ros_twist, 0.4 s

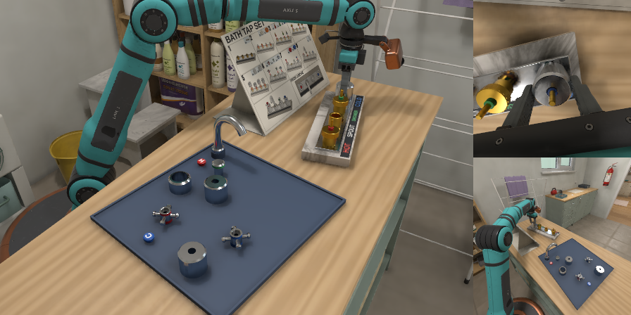R 871 119 81, 0 0 -100, 32 95 0, 53. Base. Camera 567 -1078 652, -2 82 -58, 100 2 -1

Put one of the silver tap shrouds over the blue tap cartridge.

twist: {linear: {x: 0.000, y: -0.001, z: 0.001}, angular: {x: 0.00, y: 0.00, z: 0.00}}
gripper: {position: 0.068}
cmd_vel: {linear: {x: 0.000, y: 0.000}, angular: {z: 0.000}}
